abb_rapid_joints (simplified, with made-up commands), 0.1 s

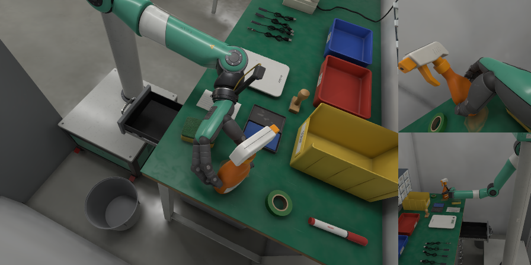R joints -88 21 63 -67 -73 159, 324 656 869, 49 71 -50, 82 -57 0, 74, tips 22 6 154, 30 99 154, 6 100 154. Camera 536 618 1339, -50 -13 -86, -42 90 11
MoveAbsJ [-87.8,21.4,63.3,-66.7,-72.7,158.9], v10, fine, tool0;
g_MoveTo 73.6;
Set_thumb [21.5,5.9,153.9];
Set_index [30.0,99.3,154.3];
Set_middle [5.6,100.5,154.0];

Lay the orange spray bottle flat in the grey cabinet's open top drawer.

MoveAbsJ [-87.9,21.3,64.2,-66.5,-73.0,158.2], v40, fine, tool0;
g_MoveTo 58.7;
Set_thumb [22.4,27.3,153.2];
Set_index [29.8,84.4,152.4];
Set_middle [5.7,92.8,153.0];
